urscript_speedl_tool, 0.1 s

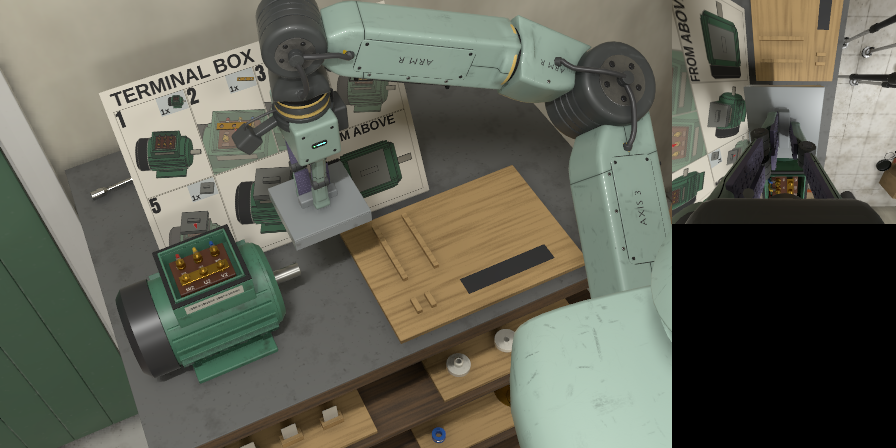R -88 781 673, 1 100 0, 40 -1 -92, 13. Base. Camera 1855, -6 78 62, 100 8 0

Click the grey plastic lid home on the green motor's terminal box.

speedl(in_tool([-0.214, -0.002, -0.026, 0.00, 0.00, 0.00]), a=5)
rq_move(254)
set_base([0.000, 0.000, 0.00])
